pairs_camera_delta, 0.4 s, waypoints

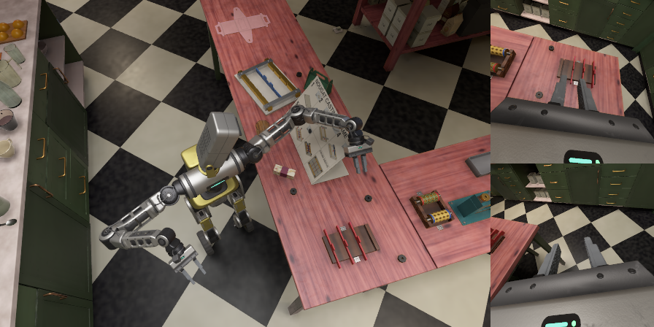R -193 460 1278, 59 79 14, -74 60 -31, 46. L 524 29 1412, 23 96 16, -96 25 -10, 22. Base. Camera 2547, -3 -49 -87

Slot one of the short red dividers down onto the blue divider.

R: position x=+0 y=+0 z=+0 | L: position x=-41 y=+67 z=+2 rotation rx=+0.1 ry=+1.9 rz=+3.3 grip=+5 | base forward=+0 left=+0 turn_left=+0.0
